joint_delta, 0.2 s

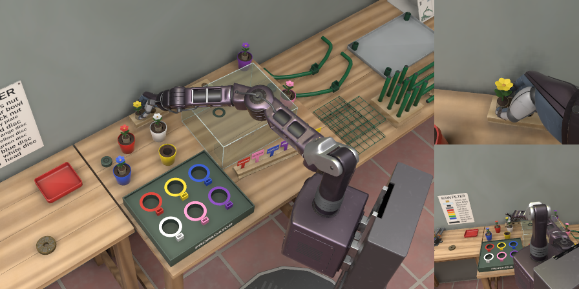R joints 92 30 -112 50 -108 32 -87, 751 -221 44, 39 43 -82, 75 -66 1, 12, tips 13 21 104, 13 55 105, 5 36 62, -9 34 56, -18 33 50. Torso joints 516. Base. Camera -3 774 1511, 25 -55 -80, -89 -46 3

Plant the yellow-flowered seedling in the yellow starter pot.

R500500500500500500500497t500501500i500497500m500500500l500500500 B500500500
